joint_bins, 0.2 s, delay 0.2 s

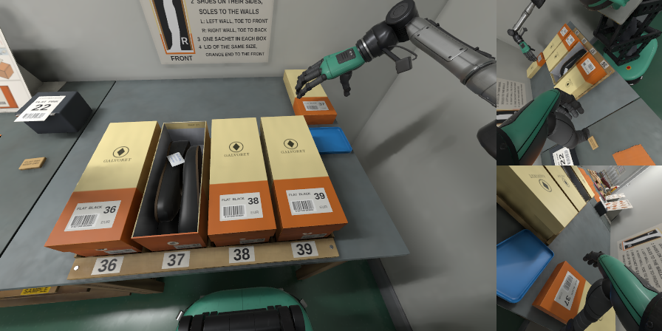R joints 95 41 -74 49 114 -79 -90, 669 -279 86, 23 0 -97, 1 100 0, 96, tips 15 -27 114, 21 121 115, 4 121 116, -12 122 112, -29 118 91. L joints 68 99 -27 99 121 -105 -76, 368 467 262, 12 28 -95, -8 96 27, 30, tips 15 -24 124, 21 -69 125, 4 -69 125, -12 -70 121, -28 -72 109. Torso joints 174. Base. Head -5 41. Camera 175 -7 408, 60 -6 -80, -8 -100 2

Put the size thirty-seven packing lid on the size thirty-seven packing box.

128 130 128 132 128 129 130 255 128 128 128 128 128 128 128 128 128 128 128 128 128 128 128 129 130 127 129 130 129 127 81 128 128 128 128 128 128 128 128 128 128 128 128 128 128 128 128 144 128 128 128 128
